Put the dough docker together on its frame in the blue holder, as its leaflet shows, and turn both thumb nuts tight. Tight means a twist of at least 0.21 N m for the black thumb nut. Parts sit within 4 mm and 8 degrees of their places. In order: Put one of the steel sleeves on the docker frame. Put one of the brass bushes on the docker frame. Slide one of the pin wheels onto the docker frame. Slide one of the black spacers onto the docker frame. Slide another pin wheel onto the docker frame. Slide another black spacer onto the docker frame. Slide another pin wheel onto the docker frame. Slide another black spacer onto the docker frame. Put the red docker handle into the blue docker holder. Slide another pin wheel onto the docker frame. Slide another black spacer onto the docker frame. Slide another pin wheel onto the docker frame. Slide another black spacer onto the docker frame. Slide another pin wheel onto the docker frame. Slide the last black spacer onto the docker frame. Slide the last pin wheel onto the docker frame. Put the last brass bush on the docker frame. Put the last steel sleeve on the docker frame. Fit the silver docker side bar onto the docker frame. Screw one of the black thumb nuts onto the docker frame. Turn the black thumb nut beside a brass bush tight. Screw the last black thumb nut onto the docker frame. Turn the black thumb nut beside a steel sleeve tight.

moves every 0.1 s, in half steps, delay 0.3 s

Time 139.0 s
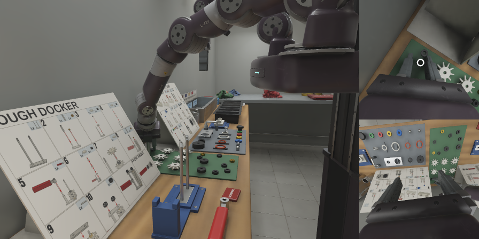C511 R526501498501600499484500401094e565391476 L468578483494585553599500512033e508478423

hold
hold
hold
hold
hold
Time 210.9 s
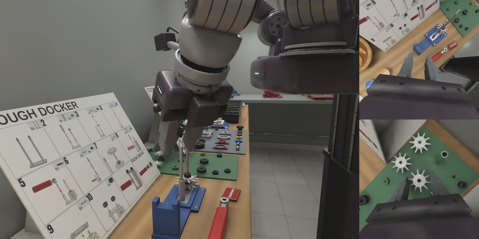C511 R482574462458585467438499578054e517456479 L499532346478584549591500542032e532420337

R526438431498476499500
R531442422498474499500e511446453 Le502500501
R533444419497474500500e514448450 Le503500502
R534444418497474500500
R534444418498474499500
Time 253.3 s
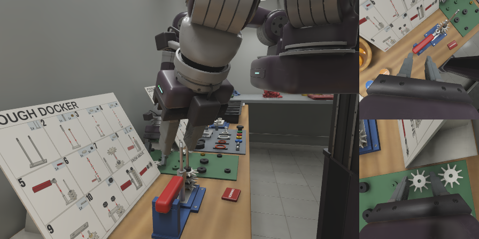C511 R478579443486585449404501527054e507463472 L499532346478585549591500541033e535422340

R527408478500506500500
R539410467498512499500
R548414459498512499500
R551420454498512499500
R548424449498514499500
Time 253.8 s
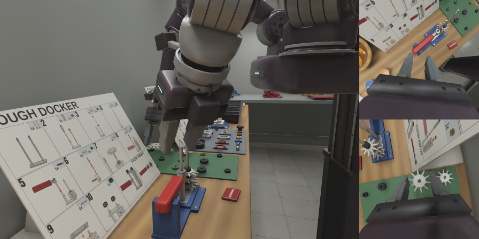C511 R481560441484585450404499529054e512444470 L499532346478585549591500541033e535422340

R544430441498514499500
R534450425498512499500
R525472410498510499500
R533490406
R544500412
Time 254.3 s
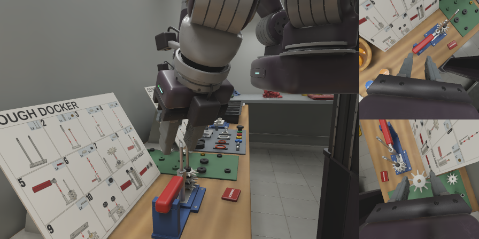C511 R493538428477585453409499542054e527422458 L499532346478585549591500541033e535422340

R543506432497500500500
R533510455
R520520475
R509526489e490524484
R502518497e489516491
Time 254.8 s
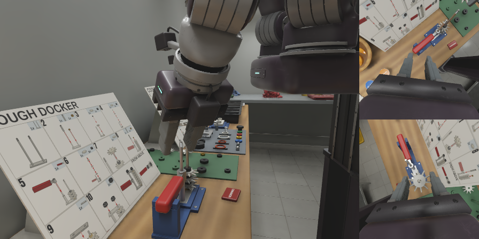C511 R502536404476585454411500546054e537421442 L499532346478585549591500541033e535422340

Re497506498
hold
hold
hold
hold
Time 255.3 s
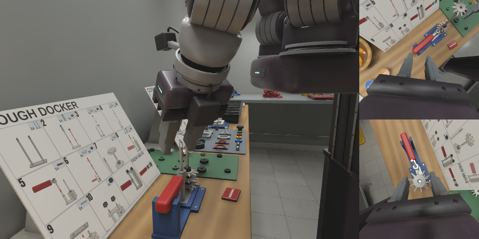C511 R504540401476585453411500546054e536425439 L499532346478585549591500541033e535422340

R502500504
R502502504
R502504504
R503506502
R503508502
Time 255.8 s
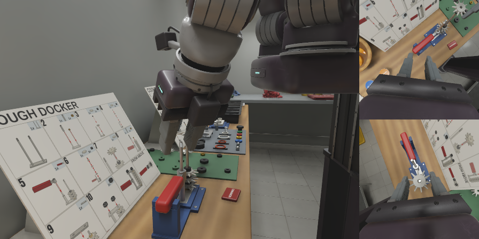C511 R504541401476585453411500546054e536425439 L499532346478585549591500541033e535422340

R502508501
R502506501
hold
hold
hold
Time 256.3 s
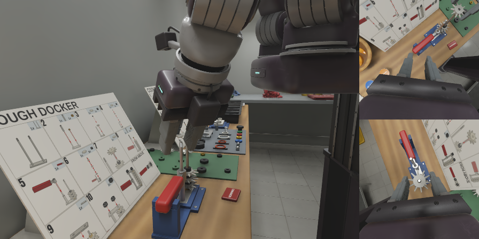C511 R504543401476585453411500546054e535427438 L499532346478585549591500541033e535422340

hold
R503522502
R503548502
R503564502
R503570502
R503562502
R502546504
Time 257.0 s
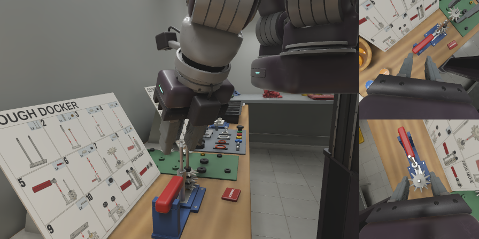C511 R504548401476585453411500546054e533432437 L499532346478585549591500541033e535422340

R502526504
R503512502
hold
hold
R503500502
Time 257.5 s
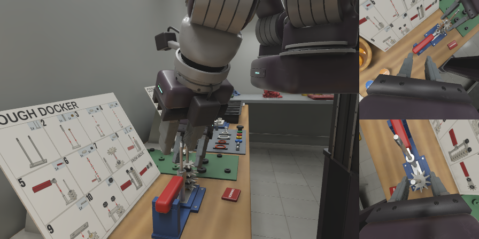C511 R504563401476585453411500546054e529446435 L499532346478585549591500541033e535422340

hold
R502500501500500500510
hold
hold
R502498501
R503496505
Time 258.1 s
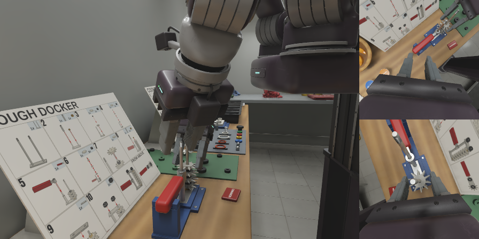C511 R505564401476585453411500546064e529446435 L499532346478585549591500541033e535422340

R511482521
R523470539500500500497
R536466554500496500500
R551472565500490500489
R565492563500480500500e492490542 Le502500501
R575514556500470500490
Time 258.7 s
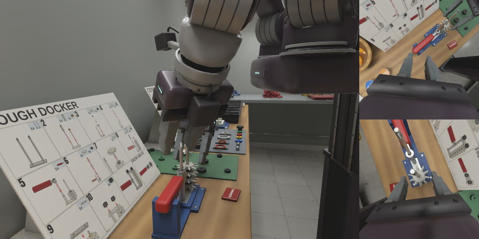C511 R507560405475585453411500546061e530443438 L499532346478584549591500541033e535422340

R581526556500466500500
R581528556501466498492
R571526548500470497500
R557528537498476499500
R536534526500486500500
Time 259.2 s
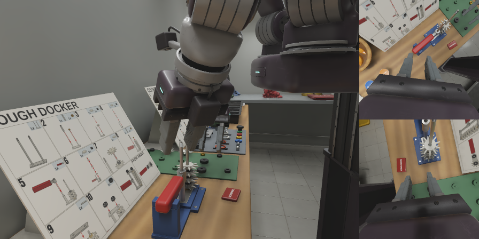C511 R524560421485585449404499527040e529442450 L499532346478584549591500541033e535422340

R519536515
R511522506
R503506502
hold
hold
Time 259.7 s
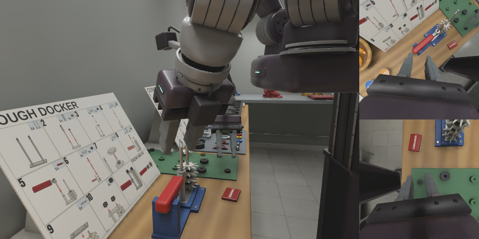C511 R537569430495585447400500509032e526452460 L499532346478585549591500541033e535422340

R505516504500498500500
R506534505
R505536504
R503530502
R503520502
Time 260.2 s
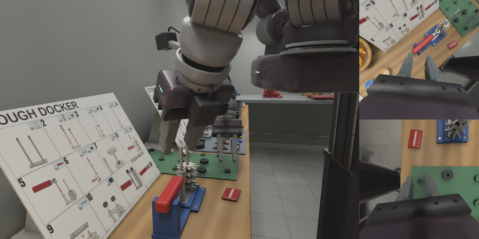C511 R538572430496585447400500508032e526455460 L499532346478585549591500541033e535422340

R502510501
R502504501
hold
hold
R502498501500500500478
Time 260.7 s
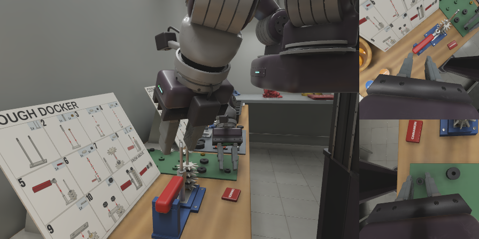C511 R538579430496585447400500508032e525462460 L499532346478585549591500541033e535422341

hold
hold
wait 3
R502480501
R502458501
R498434499
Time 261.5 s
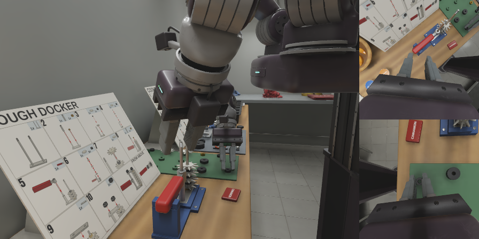C511 R538579430496585447400500508019e525462460 L499532346478585549591500541033e535422340

R493418492500502500500
R485416483500510500500
R476420476498518499500
R465422467497524500500
R457420461497528500500
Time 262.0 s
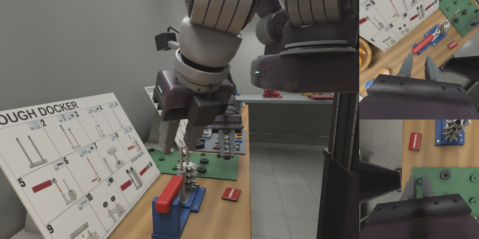C511 R537565430495585448400500509019e528448459 L499532346478585549591500541033e535422340

R454420459498530499500
R453424456498530499500
R447438451499526502500
R441454446499520502500
R436472442
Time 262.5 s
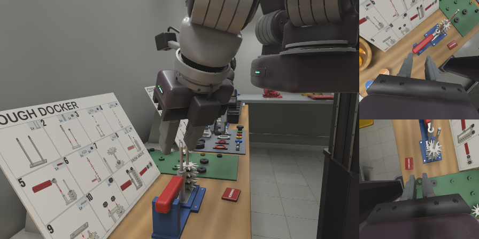C511 R528546422485585450404500529019e538425450 L499532346478585549591500541033e535422340

R434488441
R447502451
R463512466
R482520484
R495524496
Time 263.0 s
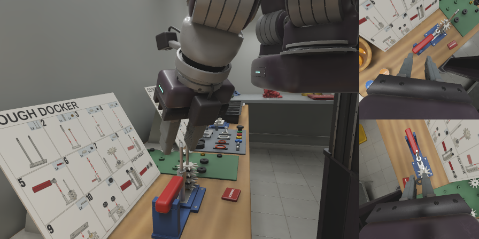C511 R510534405476585454411500545019e540418442 L499532346478585549591500541033e535422341

R500516503
hold
hold
hold
R502500501
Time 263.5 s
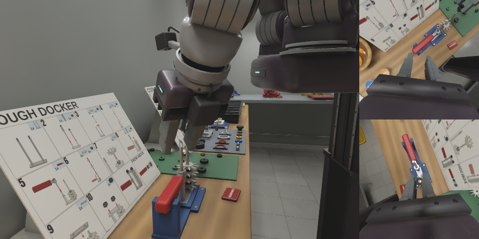C511 R505539400476585453411500545019e536423439 L499532346478585549591500541033e535422341

R502504501
R502506504
R502506504
R502506501
R502508501
R503506502
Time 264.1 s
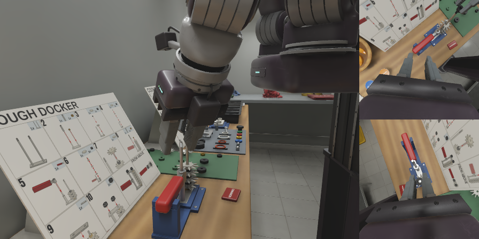C511 R504540401476585453411500545019e536424439 L499532346478585549591500541033e535422341

hold
hold
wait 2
R502520501
R502542501
R502556501
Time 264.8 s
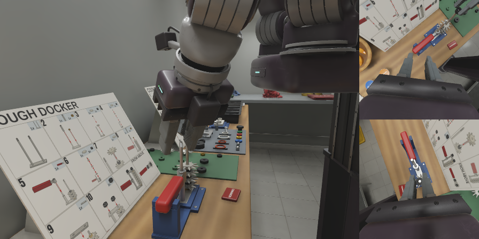C511 R504542401476585453411500545019e535426438 L499532346478585549591500541033e535422341

R503562502e477558484
R503554502e478550486
R503540502
R503524502
R503512502
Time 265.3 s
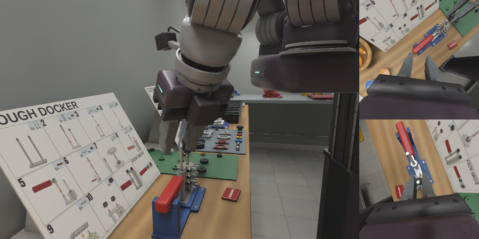C511 R504553400476585453411500545019e531436436 L499532346478585549591500541033e535422341

hold
hold
hold
R503498502500502500510
R503498502500502500509
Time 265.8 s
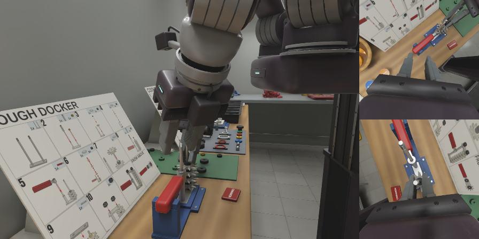C511 R504560401476585453411500545019e529442434 L499532346478585549591500541033e535422341

hold
hold
R506490512
R517476531
R524456544
R527434549
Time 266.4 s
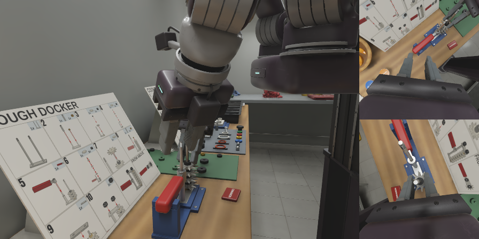C511 R505560401476585453411500546028e529442434 L499532346478585549591500541033e535422341

R518418545
R499408530
R475422531501504498510
R446452549501510498500
R428478566500516500509
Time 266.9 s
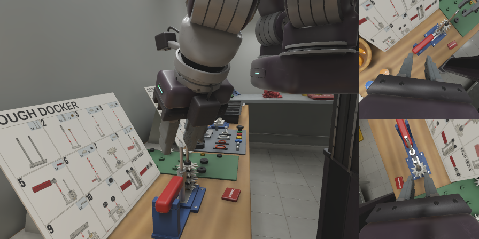C511 R509546411475585453411499546028e533428443 L499532346478584549591500541033e535422341

R423492572500516500500
R422498574500516500508
R422498574500516500500
R423504569502518501509
R423516566502520501500
